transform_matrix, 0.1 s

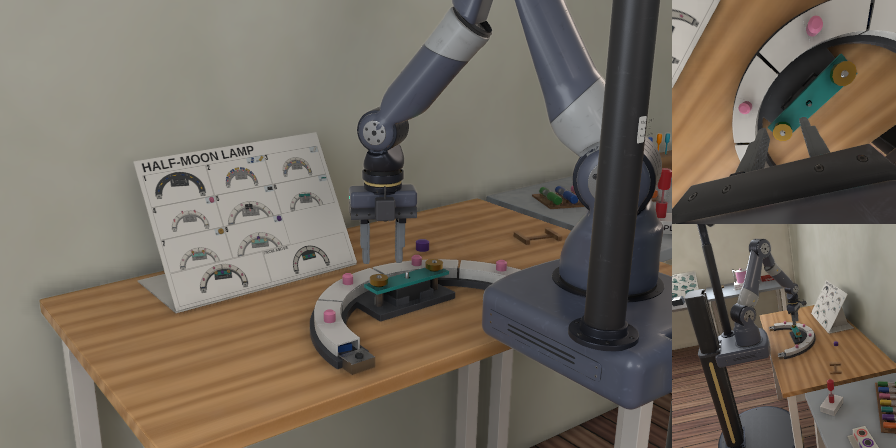R 379 195 99, 0 0 -100, -50 -87 0, 46. Base. Camera -697 984 612, 80 -51 -32, -55 -84 -1
matrix: 0.865 -0.501 0.000 0.379 -0.501 -0.865 0.002 0.195 -0.001 -0.001 -1.000 0.099; gripper: 0.046
base: 0.000 0.000 0.000

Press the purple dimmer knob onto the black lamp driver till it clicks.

matrix: 0.971 -0.238 -0.001 0.398 -0.238 -0.971 0.000 0.171 -0.002 0.000 -1.000 0.104
